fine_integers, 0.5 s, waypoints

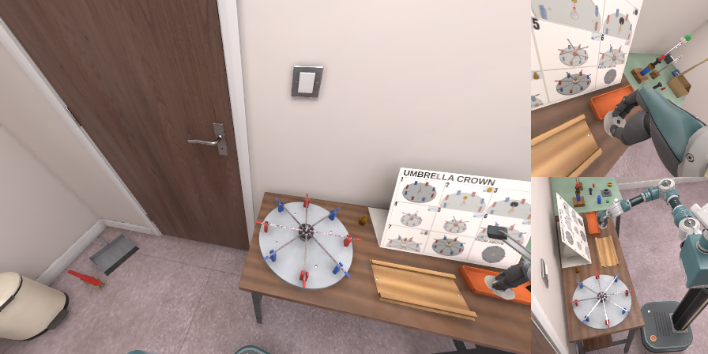R 490 -500 123, 1 -1 -100, 66 -75 2, 16, tips 15 31 124, 24 59 125, 6 64 125, -10 43 56, -22 41 51. Base. Camera 131 23 639, 70 26 -67, 34 -94 0
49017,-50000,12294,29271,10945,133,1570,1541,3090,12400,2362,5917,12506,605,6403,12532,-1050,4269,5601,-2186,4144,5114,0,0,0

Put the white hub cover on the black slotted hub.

50020,-31322,12166,27785,14269,154,142,1574,4681,11890,2242,5242,12289,579,5500,12201,-1072,4294,5573,-2103,4059,5181,-1,-20,0
